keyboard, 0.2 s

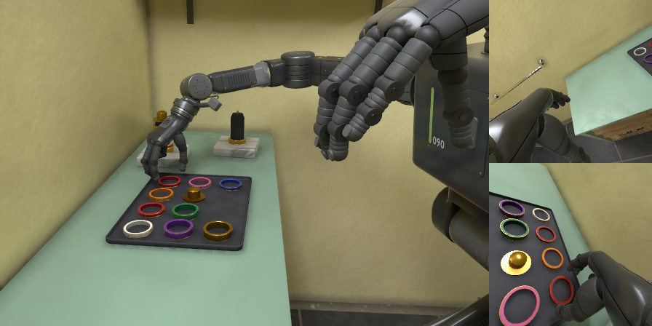R -184 359 877, 2 100 -3, -74 -1 -67, 65, tips 15 7 125, 24 86 125, 7 86 125, -10 40 66, -22 39 60. L 126 87 296, 0 100 0, 99 0 14, 96, tips 15 12 123, 21 -106 124, 4 -106 125, -13 -107 122, -28 -104 102. Base. Camera 1179, 1 36 93, 100 -2 0

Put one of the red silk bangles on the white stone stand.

R> f11 x1
